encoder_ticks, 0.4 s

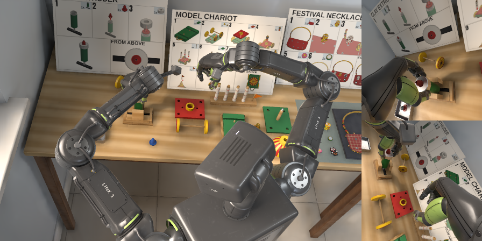R joints 116 53 -79 111 -90 88 -134, 448 -185 201, 0 1 -100, 97 26 0, 17, tips 15 25 124, 15 69 125, 6 44 74, -9 40 66, -21 39 59. L joints 115 18 -98 89 79 -79 73, 545 16 124, -1 -1 -100, -100 -2 1, 31, tips 16 -24 124, 24 -70 125, 6 -71 125, -9 -40 59, -21 -39 54. Torso joints 221. Base. Camera -202 369 1132, 48 -35 -81, -49 -87 9
3367,2652,1154,3313,1029,3044,519,17,15,25,124,15,69,125,6,44,74,-9,40,66,-21,39,59,3357,2255,939,3059,2946,1150,2884,31,16,-24,124,24,-70,125,6,-71,125,-9,-40,59,-21,-39,54,221,0,0,2048

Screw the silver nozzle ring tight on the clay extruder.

3368,2653,1155,3313,1029,3045,519,17,15,24,124,15,69,125,6,43,74,-10,40,66,-21,39,59,3254,2349,1053,3028,3090,1303,2286,16,15,-42,119,22,-61,123,6,-62,122,-10,-42,57,-21,-40,52,221,0,0,2048
